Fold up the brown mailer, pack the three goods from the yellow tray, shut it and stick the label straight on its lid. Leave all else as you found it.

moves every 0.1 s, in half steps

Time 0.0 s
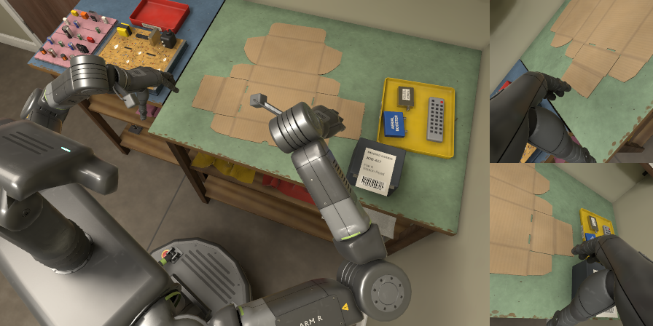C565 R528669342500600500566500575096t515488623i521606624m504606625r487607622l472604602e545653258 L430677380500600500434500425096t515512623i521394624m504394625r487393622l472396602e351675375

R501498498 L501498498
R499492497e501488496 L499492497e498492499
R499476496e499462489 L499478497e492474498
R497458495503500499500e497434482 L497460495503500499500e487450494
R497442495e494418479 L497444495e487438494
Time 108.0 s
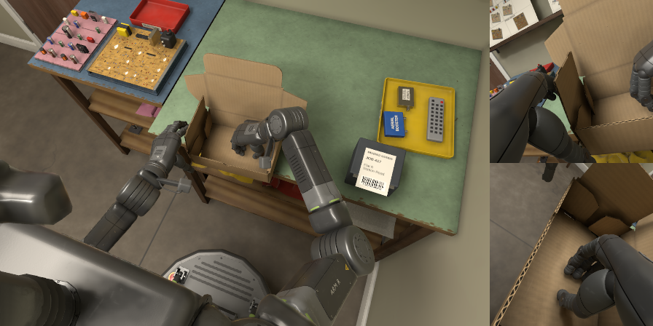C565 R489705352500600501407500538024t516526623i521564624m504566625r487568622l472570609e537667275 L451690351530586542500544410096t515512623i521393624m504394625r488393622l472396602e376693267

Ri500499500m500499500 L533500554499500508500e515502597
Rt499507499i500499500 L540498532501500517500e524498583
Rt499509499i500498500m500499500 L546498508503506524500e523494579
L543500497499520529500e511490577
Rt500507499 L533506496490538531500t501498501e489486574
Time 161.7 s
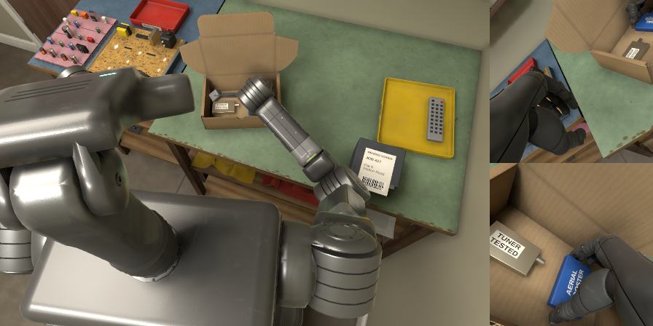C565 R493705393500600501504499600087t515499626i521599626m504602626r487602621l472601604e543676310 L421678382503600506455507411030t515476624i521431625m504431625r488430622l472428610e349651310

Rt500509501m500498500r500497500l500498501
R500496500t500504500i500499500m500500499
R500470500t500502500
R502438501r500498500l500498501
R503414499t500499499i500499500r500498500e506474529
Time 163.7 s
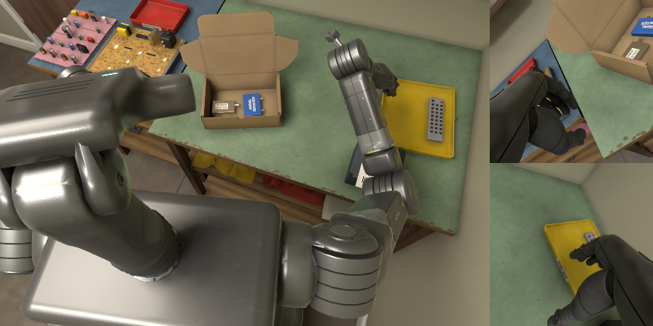C565 R574684383502600501595498532092t515492624i521597627m504601625r487602621l473600605e566668304 L421678382503600506455507411030t515476624i521431625m504431625r488430622l472428610e349651310

R643508480501568498500e518478508
R643508480500568500500e516472516
R643508480501568498500e516466524
R642508482501564498500e516458530
R642508482501544498500e525456520
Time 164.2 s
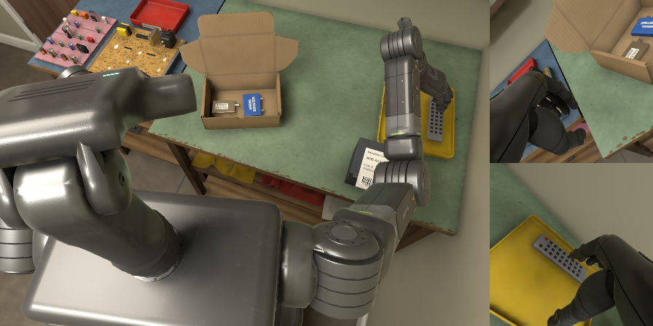C565 R608687379502600500598498478092t515492624i521597627m504601625r487602621l473600605e571661308 L421678382503600506455507411030t515476624i521431625m504431625r488430622l472428610e349651310

R633508483
R590504487
hold
hold
R496498501
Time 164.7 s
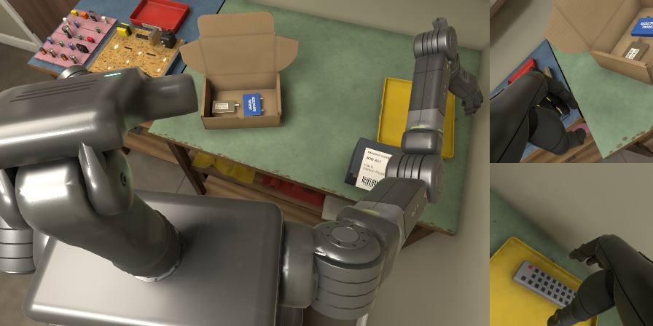C565 R623688377502600500596498474092t515492624i521597627m504601625r487602621l473600605e575655309 L421678382503600506455507411030t515476624i521431625m504431625r488430622l472428610e349651310

hold
hold
R501520498t500503500m500497500r500496500l500497501
R503542499t500509500i500499499m500492500r500491500l500493503
R503558497t500512500i500495499m500488500r500487500l500489504
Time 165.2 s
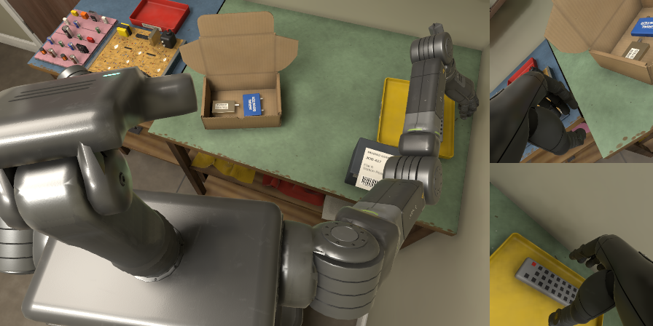C565 R623693377503600500597497474082t515499625i521594627m504596625r488595621l473592608e574657308 L421678382503600506455507411030t515476624i521431625m504431625r488430622l472428610e349651310

R504556499t500511500m500488500r500488500l499495502
R503552499t500504500m500495500r500494500l499497500
R501544498t500504500i500495499m500495500r500497500
R499534497t500503500i500502500m500499500l500502499
R501522498t500513500i500498501m500496500l500503499
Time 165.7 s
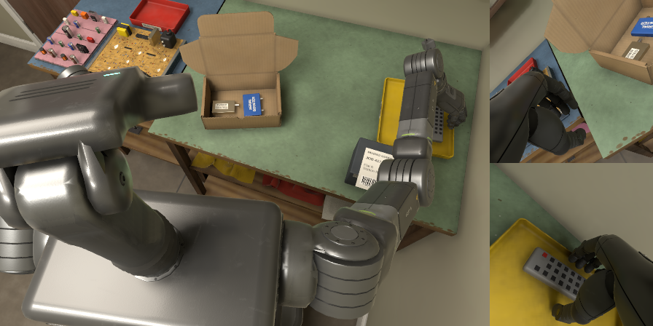C565 R623704377502600500597498474066t515507625i521589626m504586625r488586621l473584611e572659308 L421678382503600506455507411030t515476624i521431625m504431625r488430622l472428610e349651310

R500510500t500502500i500498499m500499500
R501504498l499503499
Rt501500500i500505499m500499500
Rt500506500i500502501m500498500
Rt501509500i500499501m500497500
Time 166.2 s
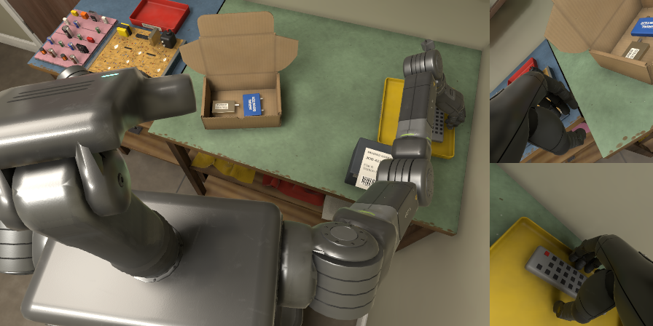C565 R623705377502600500597498474060t515512625i521591626m504583625r488586621l473584611e572659308 L421678382503600506455507411030t515476624i521431625m504431625r488430622l472428610e349651310

Rt501517498i500494500m500494499r500497500l499501499
Rt502524496i500491500m500493499l499501499
Rt501522495i500490499m500492499r500495500l499499498
Rt501516496i500490499m500491499r500493500l499497498
Rt500514497i500491499m500487498r500493500l499495498
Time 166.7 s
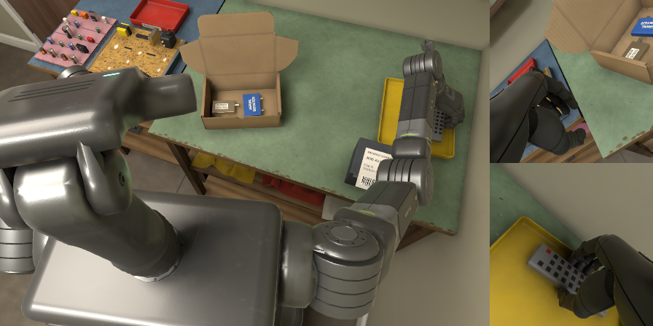C565 R624705377503600500597497474037t516528623i521581625m504579625r488579621l473580610e572659308 L421678382503600506455507411030t515476624i521431625m504431625r488430622l472428610e349651310

Rt500514496m500487498r500494500l500496499
Rt500516496i500491499m500487498r500498500l500497500
Ri500492499r500498500
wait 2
R499478497
R499450497
